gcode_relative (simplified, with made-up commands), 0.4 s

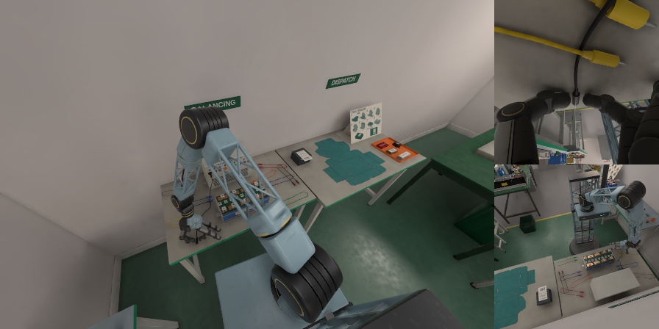R 440 324 6, -42 -1 -91, -13 -99 8, 18, tips 0 -21 157, 30 124 157, 0 20 160, -30 124 157. Camera 16 177 954, 67 -23 -71, -33 -94 0

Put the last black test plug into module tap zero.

G91 G1 X0.2 Y-0.9 Z1.4 A0.0 B0.0 C0.0 S7.9
M100 (thumb) 0.0 5.9 0.1
M100 (middle) 0.0 -7.9 0.1
